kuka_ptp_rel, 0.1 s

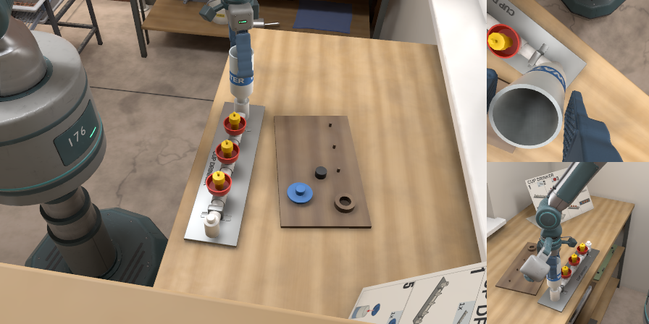R joints -32 31 113 -1 36 2, 456 266 172, 1 0 -100, -52 86 -1, 72. Torso joints 266. Base. Camera 763 -561 795, -22 62 -75, 94 33 0

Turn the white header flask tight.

PTP_REL {A1 0.28, A2 -0.61, A3 1.26, A4 0.32, A5 -0.74, A6 -13.40}
